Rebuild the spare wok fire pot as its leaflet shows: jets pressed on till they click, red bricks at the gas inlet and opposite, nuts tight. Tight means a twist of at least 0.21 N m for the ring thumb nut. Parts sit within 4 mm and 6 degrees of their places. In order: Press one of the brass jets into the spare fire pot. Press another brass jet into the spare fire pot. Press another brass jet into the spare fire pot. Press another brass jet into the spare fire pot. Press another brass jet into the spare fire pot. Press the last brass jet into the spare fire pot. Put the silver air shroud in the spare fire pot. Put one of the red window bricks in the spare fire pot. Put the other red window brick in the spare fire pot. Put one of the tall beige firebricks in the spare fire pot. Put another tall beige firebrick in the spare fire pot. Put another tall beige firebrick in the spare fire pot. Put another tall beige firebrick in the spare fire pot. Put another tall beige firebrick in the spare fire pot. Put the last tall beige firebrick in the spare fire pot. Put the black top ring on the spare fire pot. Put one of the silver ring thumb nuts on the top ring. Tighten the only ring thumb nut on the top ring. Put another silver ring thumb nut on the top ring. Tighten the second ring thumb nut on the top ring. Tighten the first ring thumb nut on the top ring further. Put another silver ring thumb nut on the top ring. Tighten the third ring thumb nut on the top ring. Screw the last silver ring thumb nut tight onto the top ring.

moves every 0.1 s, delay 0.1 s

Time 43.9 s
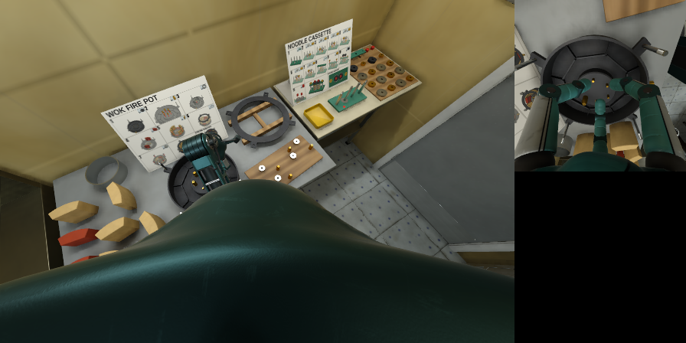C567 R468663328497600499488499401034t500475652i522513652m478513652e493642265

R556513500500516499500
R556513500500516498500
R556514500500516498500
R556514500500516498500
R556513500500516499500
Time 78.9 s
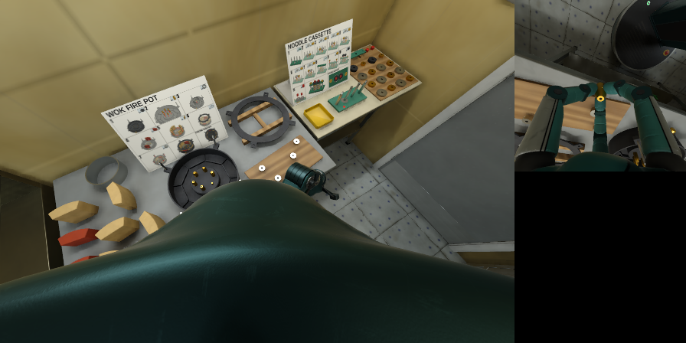C567 R550677304500600501408500461011t500486650i513507650m488507650e504645245

R529488455499524499500
R525490460499522499500
R520491467499518500500
R515493477499512500500
R510496486499507500500
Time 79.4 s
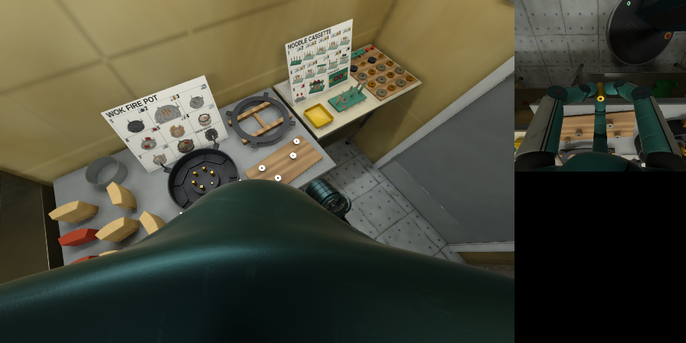C567 R564670281500600501400499502011t500486650i513507650m488507650e503645244

R505498493499504499500t500520488i473484479m526485480
Rt500515492i480487486m519488487
R500500500t500514492i480487486
Ri480487486
Rt500515492i480487486
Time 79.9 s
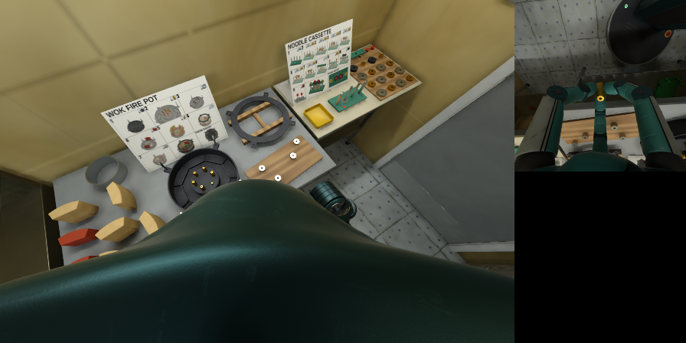C567 R566670279500600500400500507012t500486650i513507650m488507650e504645245

B493500501
Ri480487486m519488487 B481500501
Ri480487486m519488487 B468500500
Ri480487486m519488487 B456500499
Ri480487486m519488487 B446500499
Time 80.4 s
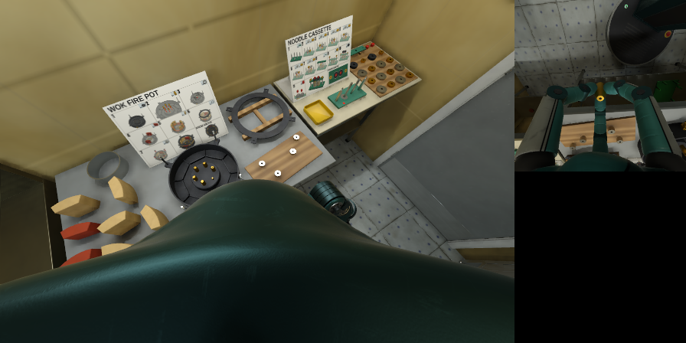C567 R566670278500600499400500507012t500486650i513507650m488507650e504645245

Ri480487486m519488487 B439500500
Ri480487486m519488487 B435500500
Ri480487486m519488487 B433500500
Ri480486486m519488487 B436500499
Ri480486486m519488487 B441500499
